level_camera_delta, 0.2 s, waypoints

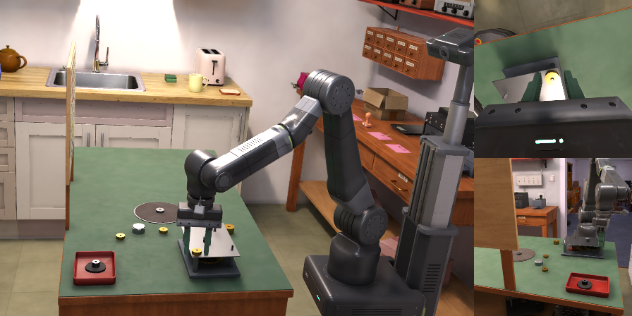R -32 719 1376, 0 100 0, -100 0 -10, 39. Base. Camera 798, 3 32 95, 99 -10 0

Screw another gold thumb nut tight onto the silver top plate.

R500482501500500500504 B500500500
